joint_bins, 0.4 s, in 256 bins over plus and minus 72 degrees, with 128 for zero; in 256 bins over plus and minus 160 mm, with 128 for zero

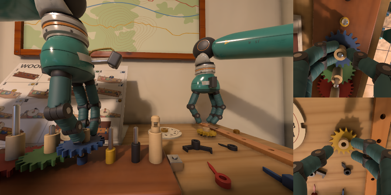R joints 90 60 -59 89 -87 101 -40, 514 -223 58, 1 0 -100, -1 -100 0, 27, tips 0 -22 146, 12 21 147, -12 22 147. L joints 93 58 -57 121 101 -92 88, 372 93 69, 3 -14 -99, -100 -8 -2, 9, tips 0 14 145, 12 -13 146, -12 -13 147. Torso joints 474. Base. Camera 197 -6 123, 100 -6 2, -6 -100 0

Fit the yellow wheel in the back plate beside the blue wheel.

128 128 128 128 128 128 128 53 128 128 128 128 128 128 128 128 128 126 127 129 126 129 127 105 0 128 128 128 128 128 128 128 128 128 128 128 128 128
